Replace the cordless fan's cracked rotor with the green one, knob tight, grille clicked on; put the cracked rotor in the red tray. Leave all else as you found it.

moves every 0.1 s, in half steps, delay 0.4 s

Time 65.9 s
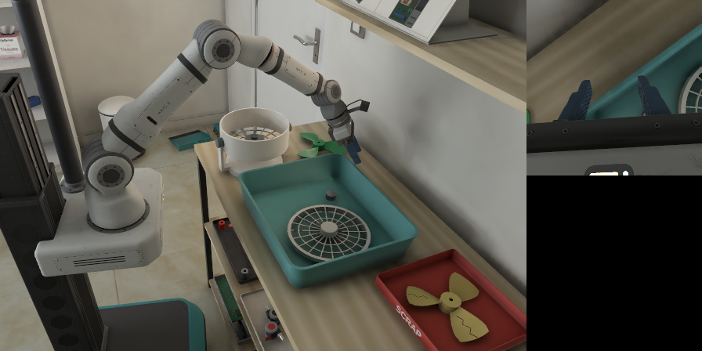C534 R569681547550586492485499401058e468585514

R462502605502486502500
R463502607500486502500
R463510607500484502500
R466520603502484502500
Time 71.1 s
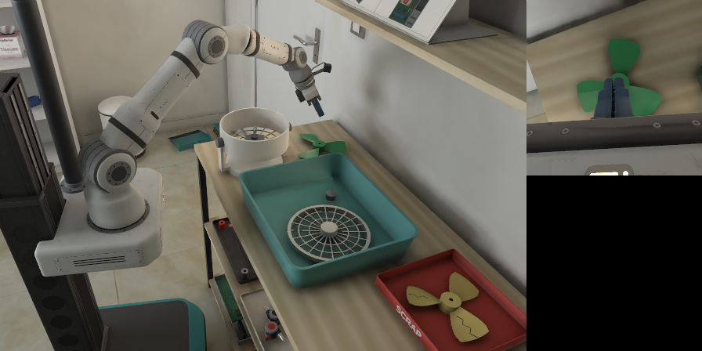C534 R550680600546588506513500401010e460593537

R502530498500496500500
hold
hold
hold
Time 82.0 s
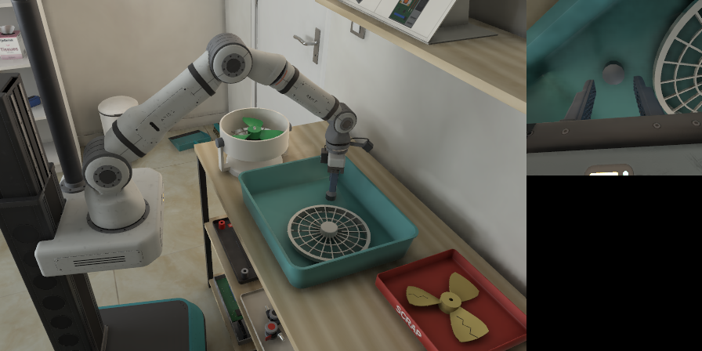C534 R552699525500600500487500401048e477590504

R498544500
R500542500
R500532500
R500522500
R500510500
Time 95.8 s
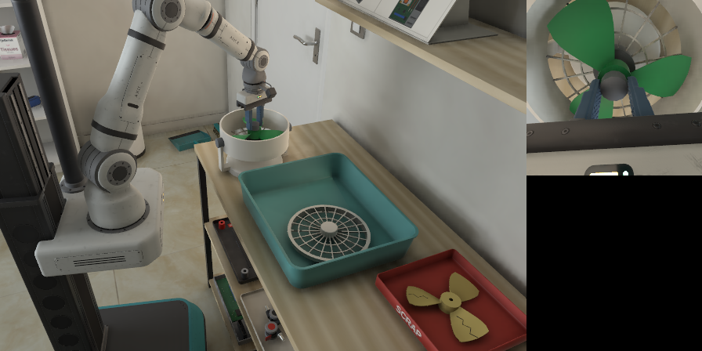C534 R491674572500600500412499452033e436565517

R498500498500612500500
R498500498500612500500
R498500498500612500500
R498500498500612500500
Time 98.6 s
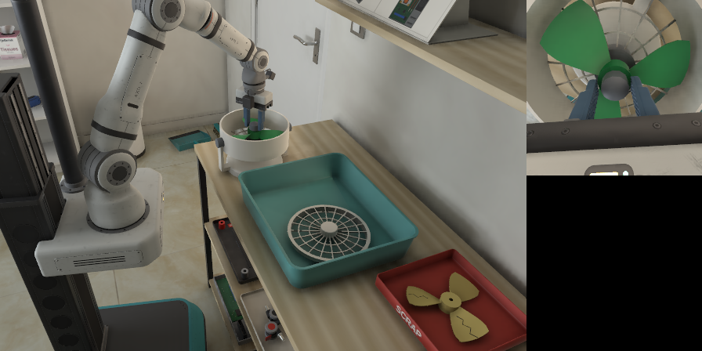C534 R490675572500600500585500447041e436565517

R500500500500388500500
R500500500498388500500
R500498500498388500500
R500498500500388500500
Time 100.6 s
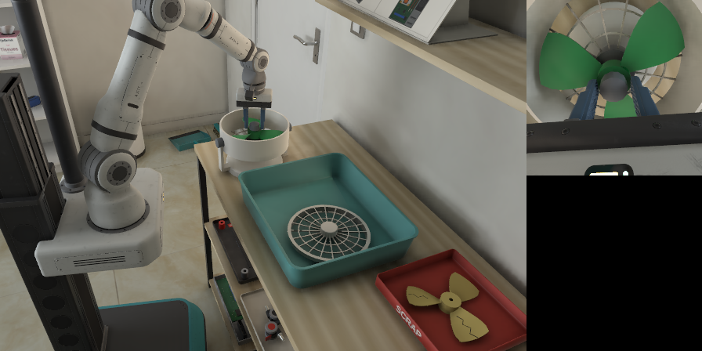C534 R491675572500600500401500486041e436565517

R500500500498388500500
R500500500500388500500
R500500498500388500500
R500498500500388500500
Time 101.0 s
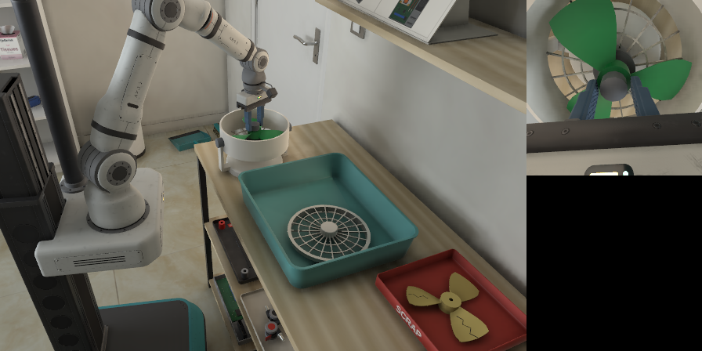C534 R490675572500600499453499412041e436565517

R500500500500390500500
R500500500500426500500
R500500500500470500500
hold
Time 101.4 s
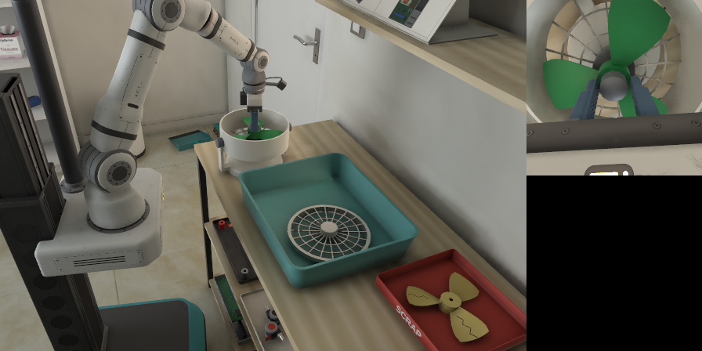C534 R491675572500600500524500403041e436565517

R500500500500500500460
hold
hold
hold
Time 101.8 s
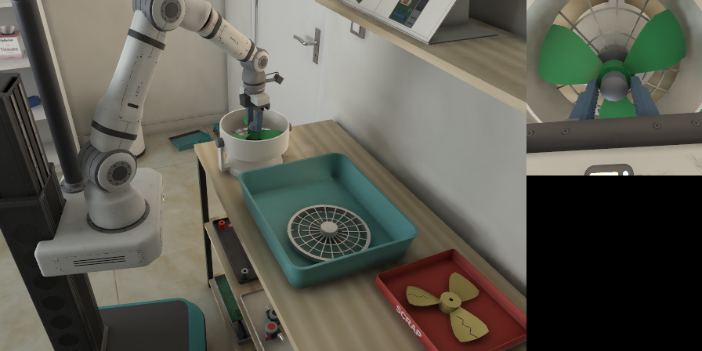C534 R491675572500600500555500416041e436565517

hold
hold
R500498500500504500500
R500498500500538500500
R500498500500580500500
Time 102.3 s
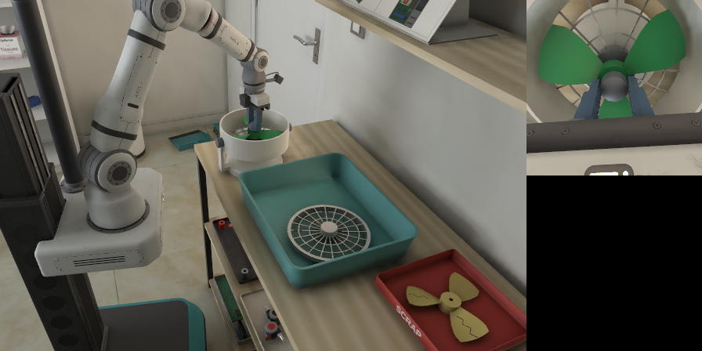C534 R491675572500600500555500416033e436565517

R500498500500606500500
R500498500500612500500
R500498500500612500500
R500498500500612500500
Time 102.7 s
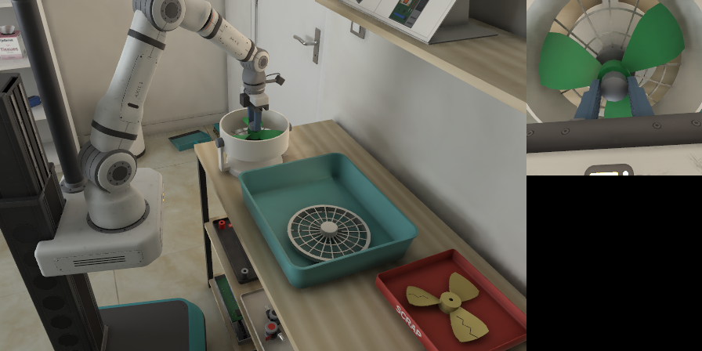C534 R491675572500600500528500404033e436565517

R500498498500612500500
R500500498500612500500
R500500498500612500500
R500500498500612500500
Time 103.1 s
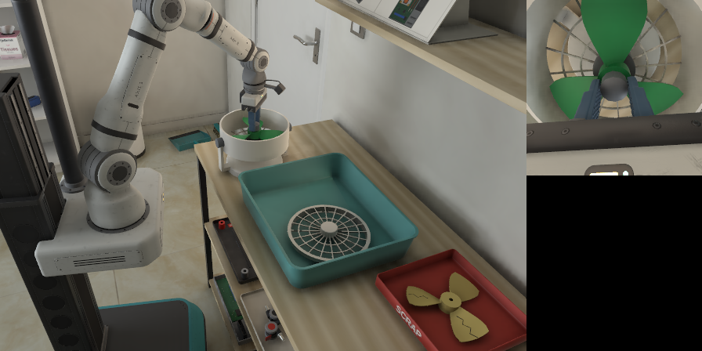C534 R491675572500600500448499415033e436565517

R498500498500614498500
R498500498500614498500
R498500498502612500500
R498500498500612500500
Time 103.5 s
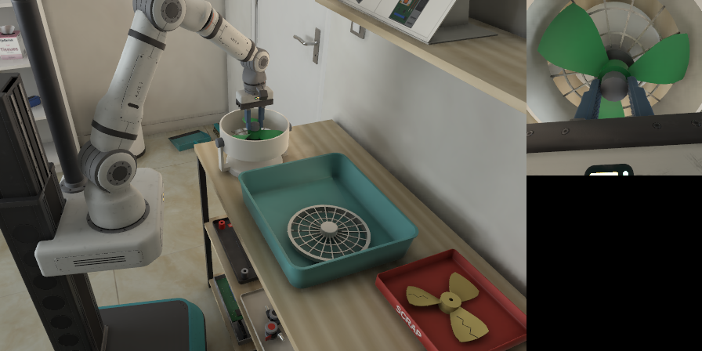C534 R491675572499600500402499481033e436565517

R498500498500612500500
R498500498500612500500
R498500498500612500500
R498500498500612500500
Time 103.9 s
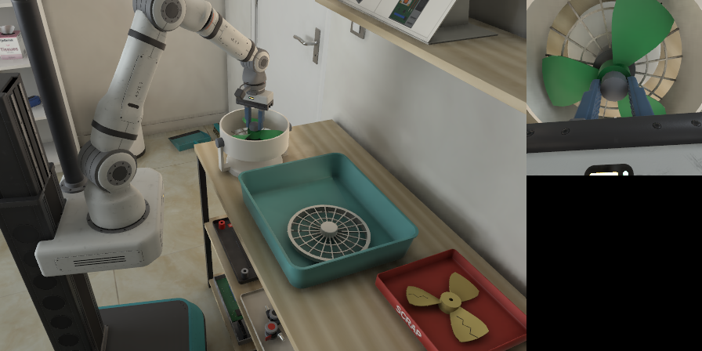C534 R491675572500600500427500568033e436565517

R498500498500612500500
R498500498500612500500
R498500500500612500500
R498500500500612500500
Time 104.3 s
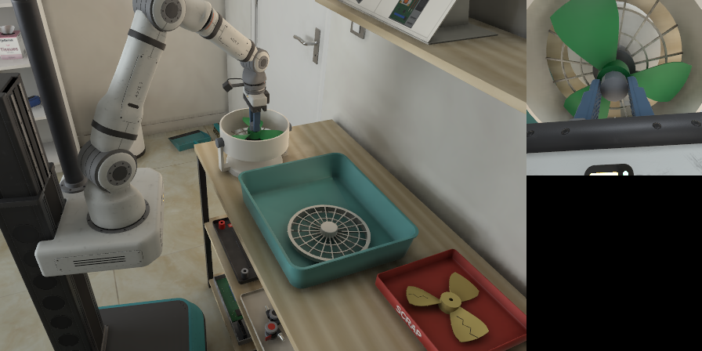C534 R491675572500600500491500600033e436565517

R498500500502612500500
R498500500502614500500
R498500500502614500500
R498500500502612500500
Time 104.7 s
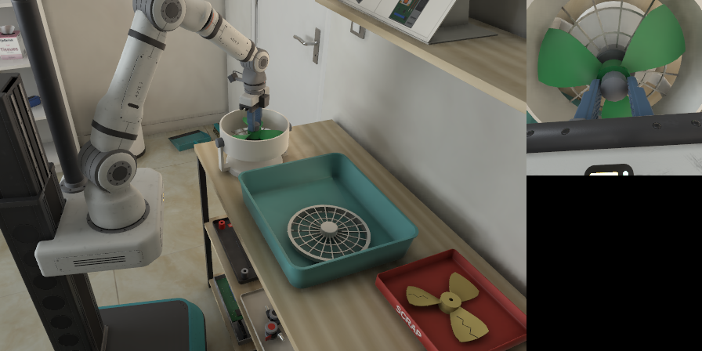C534 R491675572500600499568500574033e436565518

R498500500502612500500
R498500500500610500500
R498500500500574500500
R498500500500530500500
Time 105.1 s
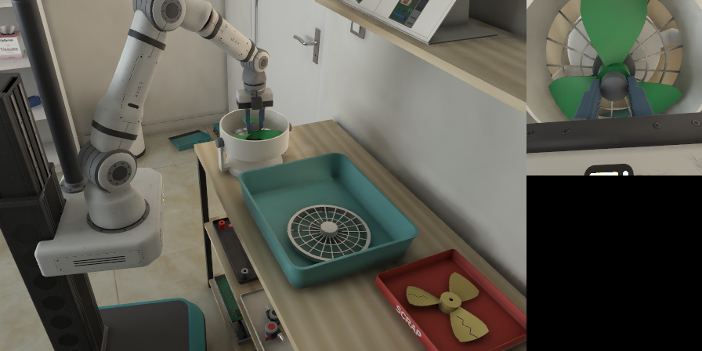C534 R491675572500600500599500488033e436565517

hold
hold
R498500500500500500510
R498500500500500500509
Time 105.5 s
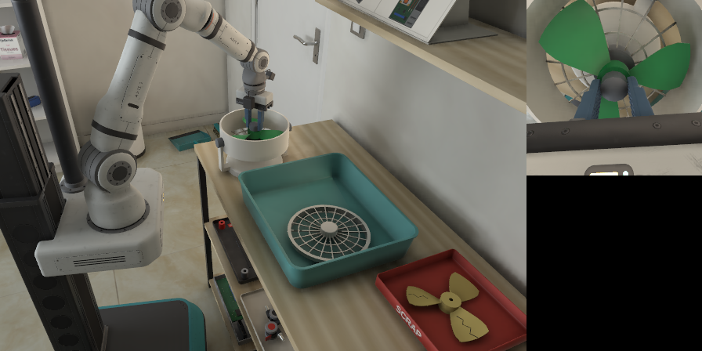C534 R491675572500600500585500447033e436565517

hold
hold
R502498500500496500500
R502498500500462500500
R500500500500418498500
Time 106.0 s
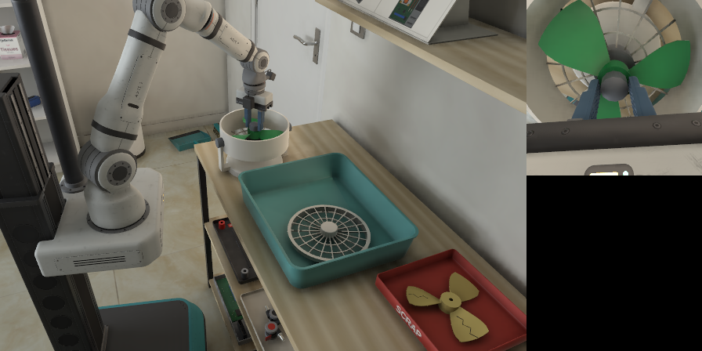C534 R490675572500600500585500447042e436565517

R500500500500394498500
R500500500500388500500
R500500500500388500500
R500500500500388500500
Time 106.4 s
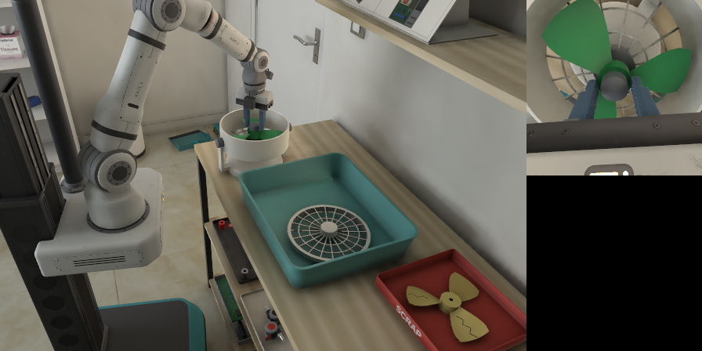C534 R491675572500600500596500474042e436565517

R498498500498388500500
R500498500498388500500
R500500500500388500500
R500500498500388500500
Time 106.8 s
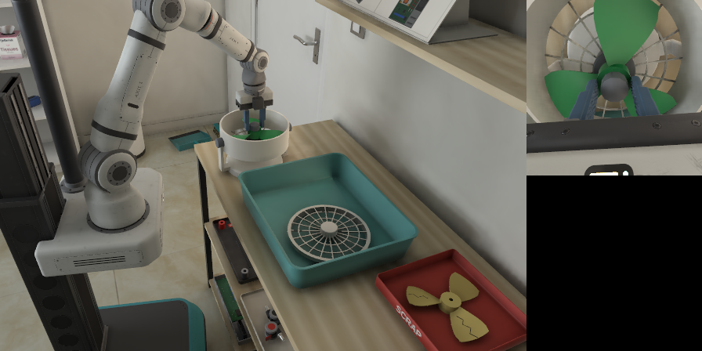C534 R491675572500600500578500562042e436565517

R500500498500388500500
R500500500498388500500
R500500500498388500500
R500500500500386500500
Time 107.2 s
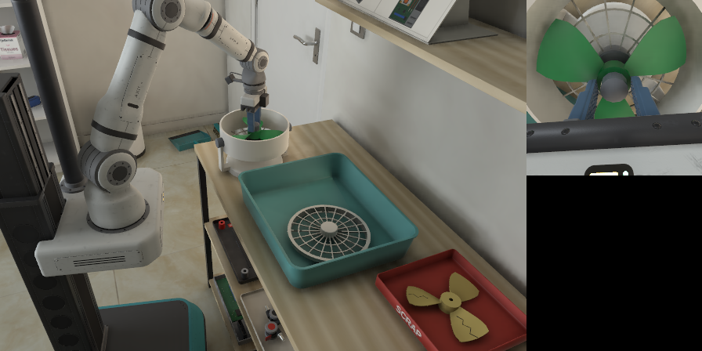C534 R491675572500600500517500599042e436565517

R500500500500388500500
R500498500500388500500
R498500500500388500500
R500500500500388498500
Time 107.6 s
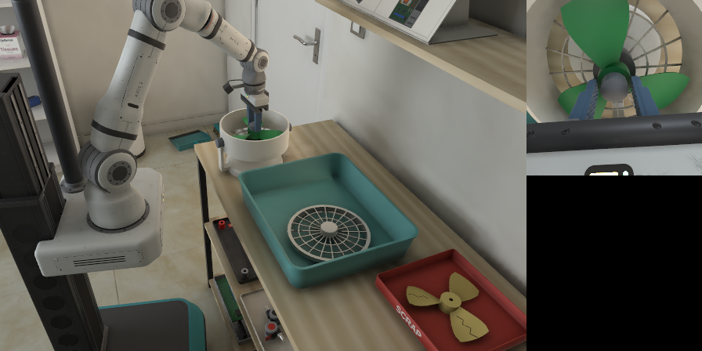C534 R491675572500600500438500578042e436565517

R500500500500388498500
R500498500498388500500
R500498500498388500500
R500500500500388500500
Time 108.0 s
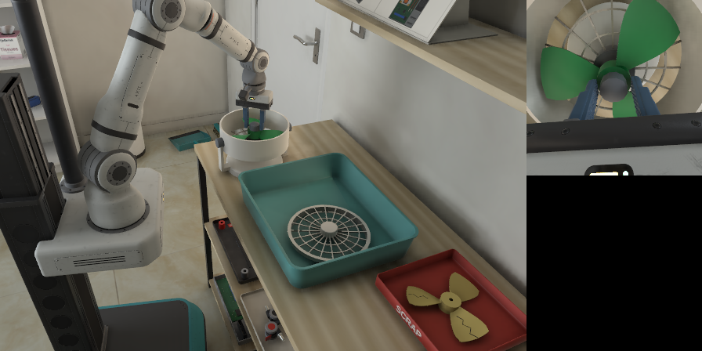C534 R491675572500600500400500507042e436565517

R500500500500388500500
R500500500500388500500
R500500500500386500500
R500500500500386500500
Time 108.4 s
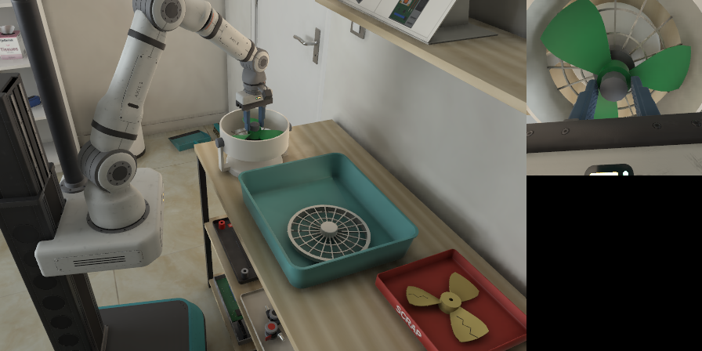C534 R491675572500600500428500431042e436565517

R500500500500388498500
R500500500500392498500
R498498498500426500500
R500498498500470500500
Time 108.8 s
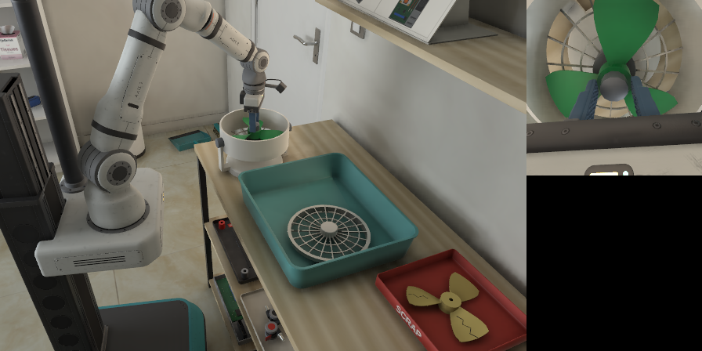C534 R491675572500600500514500401042e436565517

R500500500500494500500
R500500500500500500460
R500500500500500500460
R500500500500500500460
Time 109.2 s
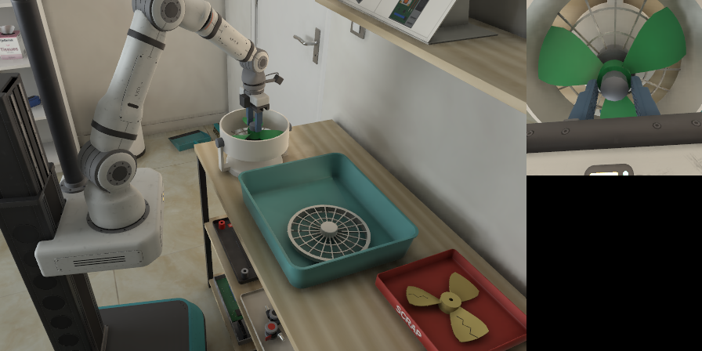C534 R491675572500600500554500416042e436565517

hold
R500500500500502500500
R500500500500528500500
R500500500500560500500
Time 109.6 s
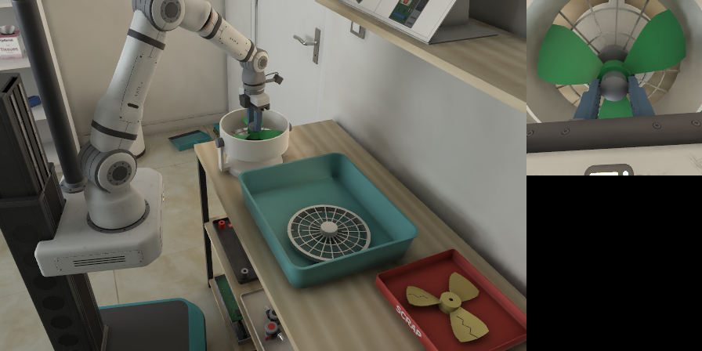C534 R491675572500600500555500416033e436565517

R500500500500576500500
R500500500500580500500
R500500500500580500500
R500500500502580500500
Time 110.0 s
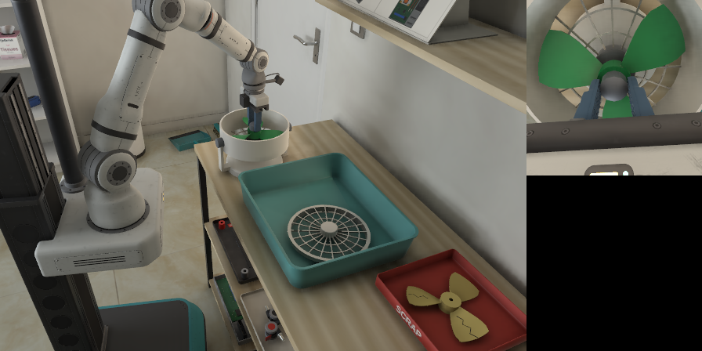C534 R491675572500600500536500407033e436565517

R500500500502574500500
R500500498500568500500
R500500498502558500500
R500500498502548500500
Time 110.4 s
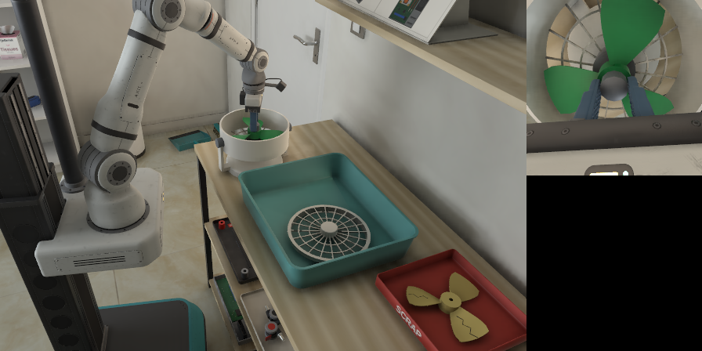C534 R491675572500600500470500405033e436565517

R500500498500540500500
R500500498500532500500
R500500498500524500500
R500500498500516500500
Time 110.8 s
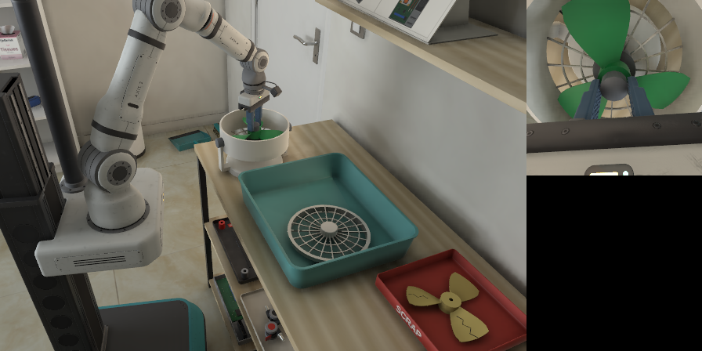C534 R491675572500600500438500421033e436565517

R500500498500510500500
R500500500500498500500
hold
hold
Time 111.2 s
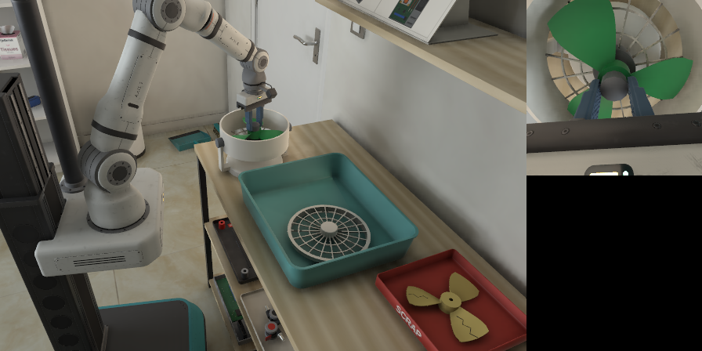C534 R491675572500600500426500433033e436565518

hold
hold
R500500500500504500500
R500500500500510500500
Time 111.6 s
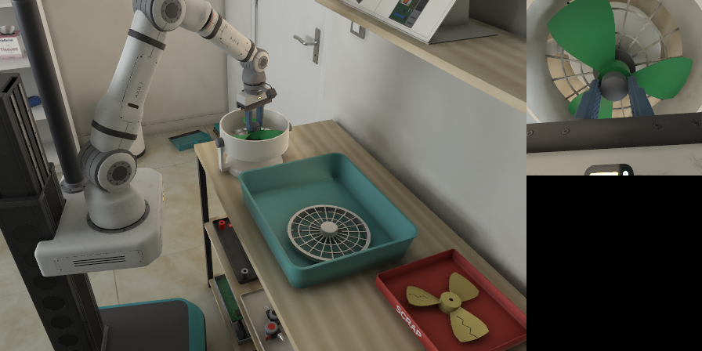C534 R491675572500600500426500433033e436565518

R500500500500514500500
R500500500500516500500
hold
R500500500500506500515
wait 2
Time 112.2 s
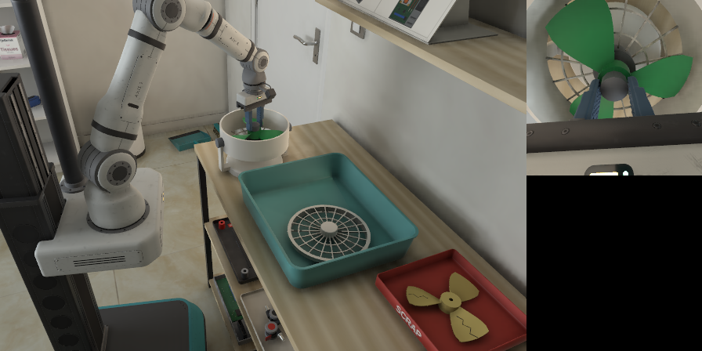C534 R491675572500600499422500437033e436565518

hold
R500496500
R500480500
R502462496500500500520
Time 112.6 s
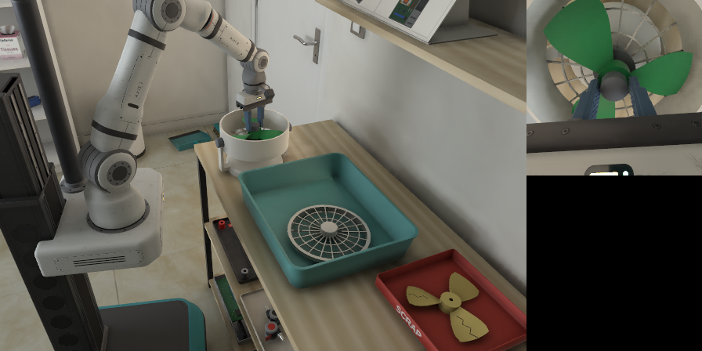C534 R491675572500600499420500440045e436565518

R512448478495496495500
R527448456493490491500
R542468432491488489500
R554494413490488487500
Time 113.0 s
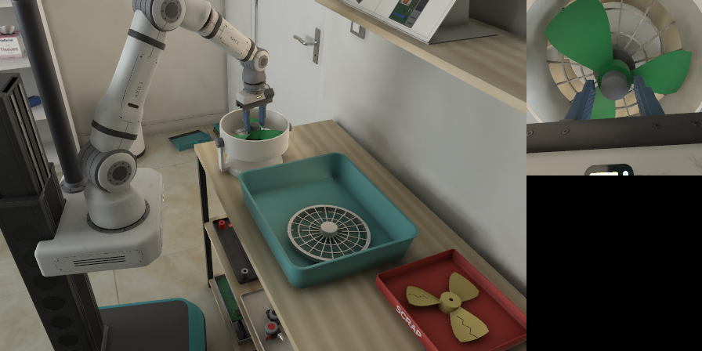C534 R491673572500600499420500441053e435564516

R557510407490488487500
R557516407489488489500
R557518407489488489500
R557520407491488489500
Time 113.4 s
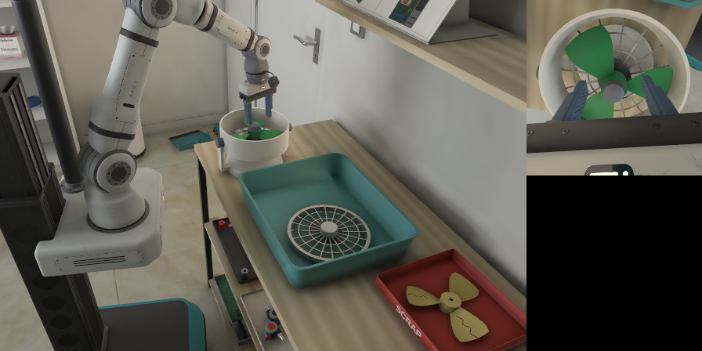C534 R499665558508599494425502434068e433560509

R557518407491488489500
R557518407491490489500
R557520407491490489500
R557518407491488489500
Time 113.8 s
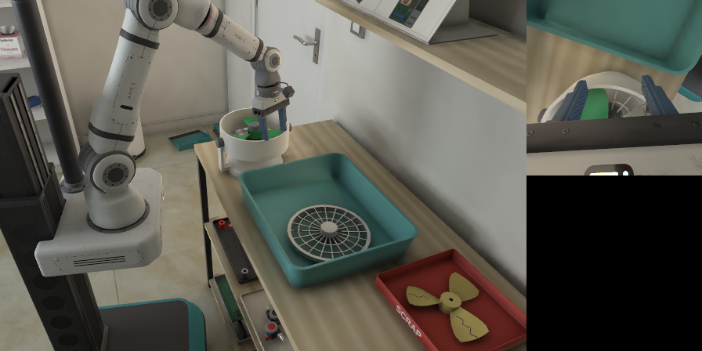C534 R511668538516598488431503428068e436560504

R559518406491488489500
R559520406491490489500
R558520408491490489500
R558522408490488487500
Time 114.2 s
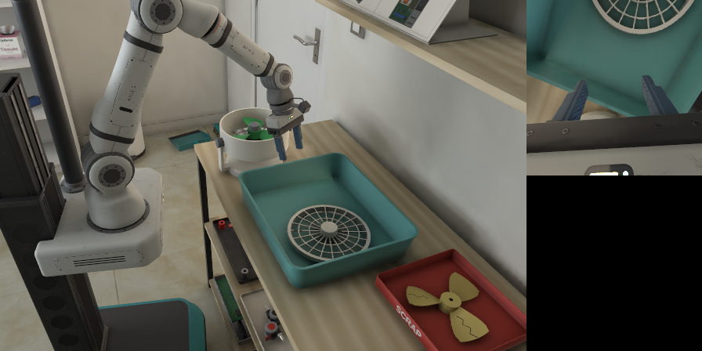C534 R523672518525596484437503422068e440561498

R556530411490488487500
R552540415490488487500
R546550430490488487500
R534558448491488489500
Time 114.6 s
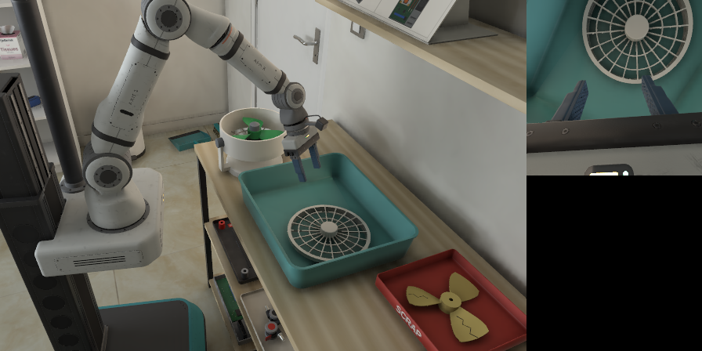C534 R534676501532593480443502418068e447563493

R519552474493492491500
R507538491495494495500
R502518500
hold
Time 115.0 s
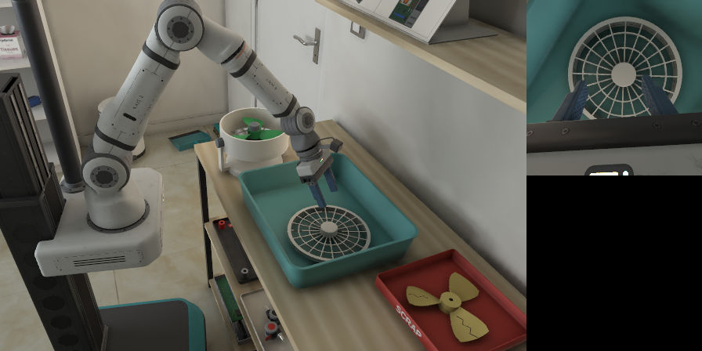C534 R545687483543587477452501412068e456568488

R500500500
hold
R498504500
R498518498500502500500
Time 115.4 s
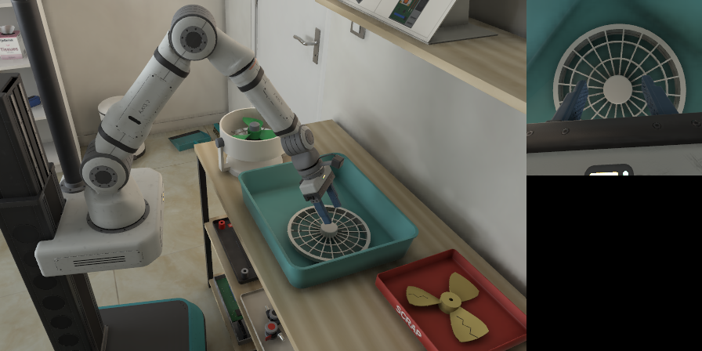C534 R546692482546586477454500411068e460571488

R496536497
R496546498
R496548498
R498538500
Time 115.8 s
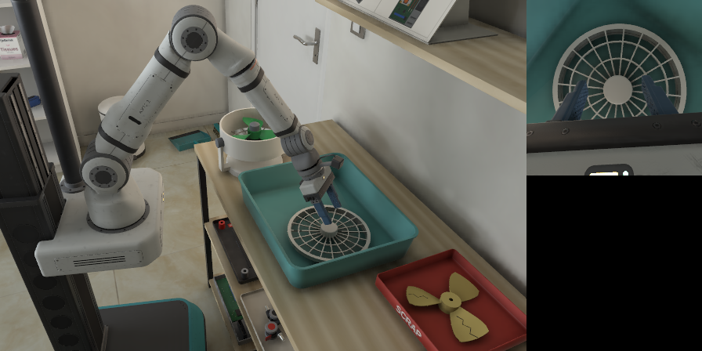C534 R546693481546586476454500411068e461571488

R500526500
hold
hold
hold
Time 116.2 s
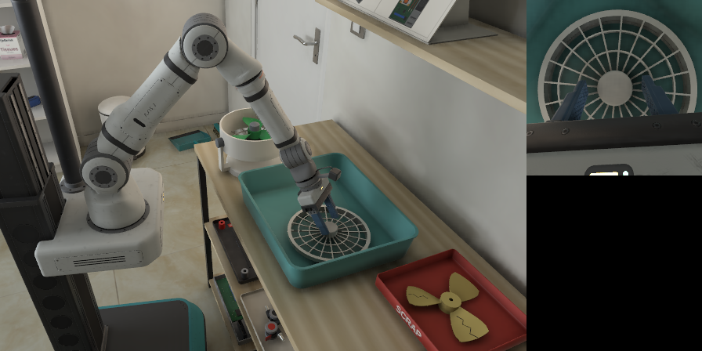C534 R546703481545586476454500411068e466576489

R500500500500500500460
R500500500500500500460
R500500500500500500460
R498500500500500500460
R498500500500500500460
R500500500500500500460
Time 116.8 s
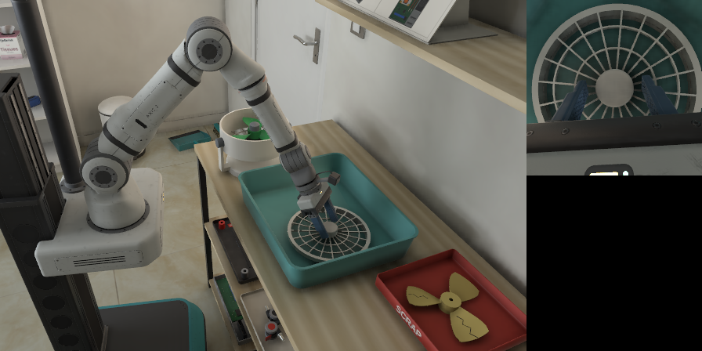C534 R546704481546586476454500411068e467577489

R500500500500500500490
R500500500500500500490
R500500500500500500490
hold
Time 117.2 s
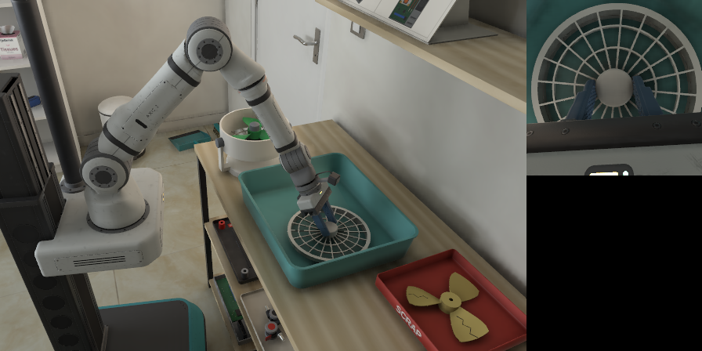C534 R545704481546586476454500411045e467577489

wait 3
R500480500
R500458500500498500500
R497432504500492498500
R493414513500486498500
R487404526500482500500
R478404537500480500500
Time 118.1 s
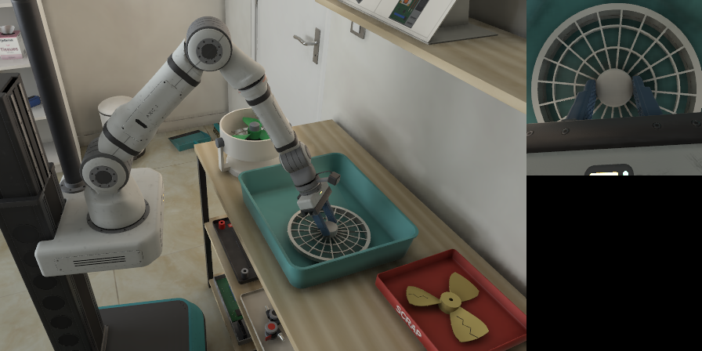C534 R546700481546586476454500411045e465575489

R470412552500478500500
R463422565500478500500
R457436576500478500500
R451448580500480500500
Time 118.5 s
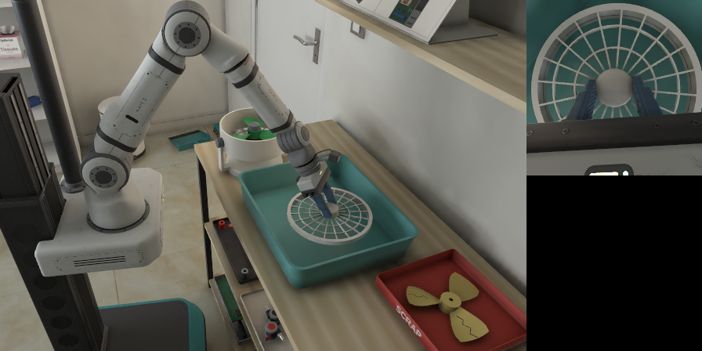C534 R543684485548586481464500407045e450564488

R448460585500480502500
R446468589500480502500
R445476593500482500500
R445482593500482500500
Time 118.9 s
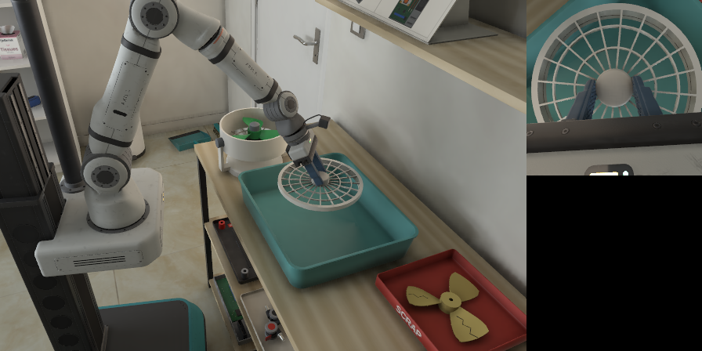C534 R534667502551585490481500402045e435557490

R445484593500482500500
R445486593500482500500
R443486593500484502500
R443484593500484502500
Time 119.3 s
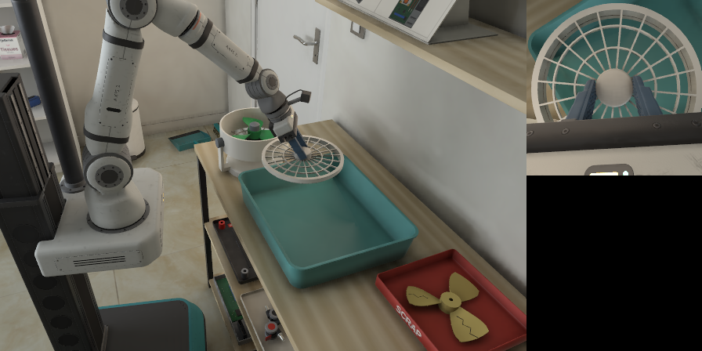C534 R524661519552585496492500400045e425554492

R445484593502482500500
R445484593502482500500
R445486595500482500500
R445488593500482500500
